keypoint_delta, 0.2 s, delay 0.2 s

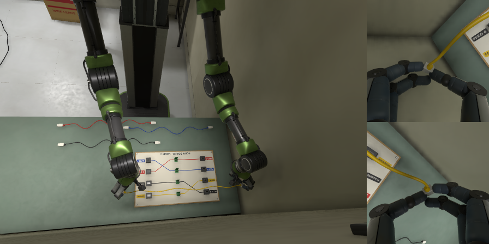R -86 969 109, -27 84 -46, -56 -53 -64, 1, tips 0 -10 130, 12 15 131, -12 1 127. L 458 967 154, 41 81 -41, -60 58 55, 2, tips 0 11 130, 12 -14 131, -12 -1 127. Base. Camera 1162, 16 89 42, 98 -18 0

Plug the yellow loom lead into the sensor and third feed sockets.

R500547501497498496502502502t500506497i500486492m500500500 L500547500502498498497503503t500495497i500512493m500500500 B500500500
